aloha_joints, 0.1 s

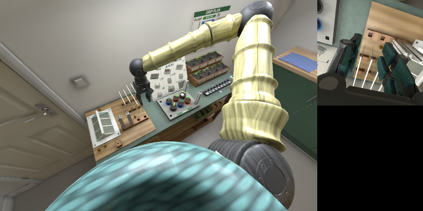R joints 115 45 58 128 -84 -70 72, 569 -141 1124, 0 -1 -100, -8 100 -1, 42. Torso joints 827. Base. Head -25 53. Camera 117 -32 1667, 54 -25 -80, -42 -91 0
[2.010, 0.787, 1.019, 2.231, -1.462, -1.214, 1.254, 0.37, 0.827, 0.000, 0.000, 0.000, -0.436, 0.926]

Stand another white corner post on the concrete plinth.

[1.979, 0.671, 1.051, 2.192, -1.444, -1.181, 1.327, 0.37, 0.826, 0.000, 0.000, 0.000, -0.433, 0.925]
